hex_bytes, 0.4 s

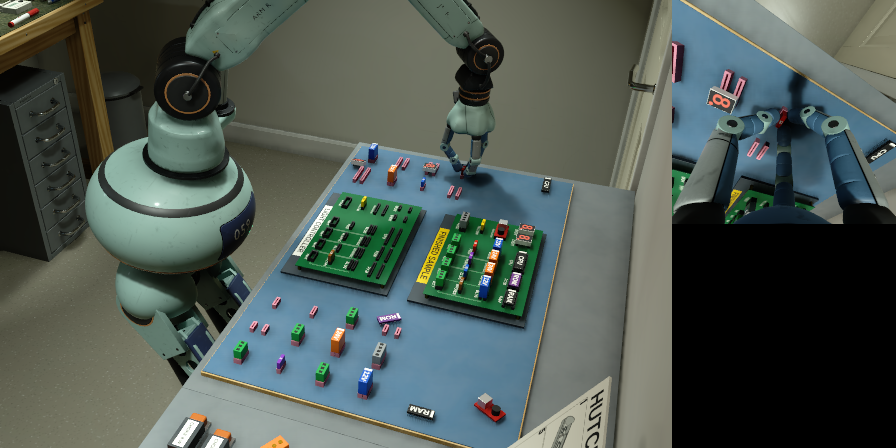R 271 790 1369, 0 100 0, 94 0 -35, 13, tips 0 -14 147, 12 7 147, -13 8 147. Base. Camera 1684, 0 56 83, 100 -1 0

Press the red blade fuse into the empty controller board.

800800800800800800FFF8008308027CE7E87EF82A7DD801800800800
